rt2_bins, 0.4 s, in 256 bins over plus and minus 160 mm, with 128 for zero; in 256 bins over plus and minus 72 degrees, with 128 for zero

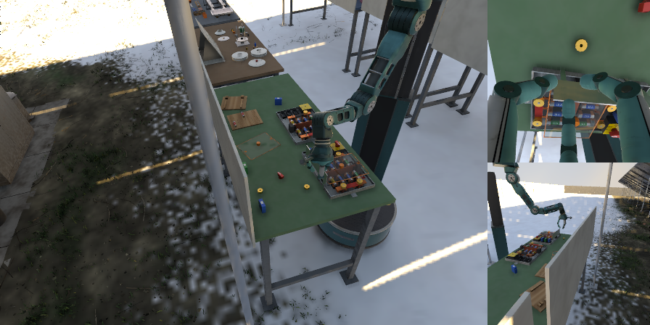R 534 -147 983, -10 -4 -99, -89 -44 11, 34, tips 0 -25 153, 22 13 152, -22 13 153. Base. Camera 1405 71 1890, -60 -41 -69, -50 86 -9

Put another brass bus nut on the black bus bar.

0 130 99 68 127 131 130 196 128 128 128 128 128 128 128 128 128 128 128 128
